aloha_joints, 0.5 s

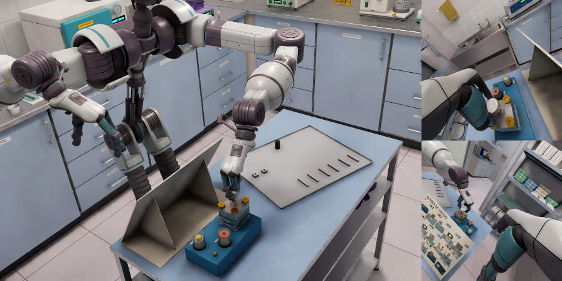R joints 106 106 -65 125 104 -71 1, 447 -500 464, -1 1 -100, 94 35 0, 119, tips 21 -14 152, 30 130 154, 6 130 155. L joints 103 21 -96 98 78 -46 11, 653 -187 199, -1 -1 -100, -35 93 0, 20, tips 21 -30 153, 22 -86 155, 9 -55 79. Torso joints 512. Base. Camera 1390 -997 1075, -60 60 -53, 74 67 -8
[1.801, 0.368, -1.670, 1.708, 1.356, -0.810, 0.195, 0.17, 0.021, -0.030, 0.153, 0.022, -0.086, 0.155, 0.009, -0.055, 0.079, 1.852, 1.847, -1.136, 2.180, 1.813, -1.244, 0.019, 1.00, 0.021, -0.014, 0.152, 0.030, 0.130, 0.154, 0.006, 0.130, 0.155, 0.512, 0.000, 0.000, 0.000]

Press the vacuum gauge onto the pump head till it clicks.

[1.796, 0.371, -1.672, 1.712, 1.347, -0.804, 0.197, 0.05, 0.023, -0.046, 0.149, 0.025, -0.069, 0.151, 0.009, -0.056, 0.079, 1.852, 1.848, -1.136, 2.180, 1.813, -1.244, 0.020, 1.00, 0.021, -0.014, 0.152, 0.030, 0.130, 0.154, 0.006, 0.130, 0.155, 0.512, 0.000, 0.000, 0.000]
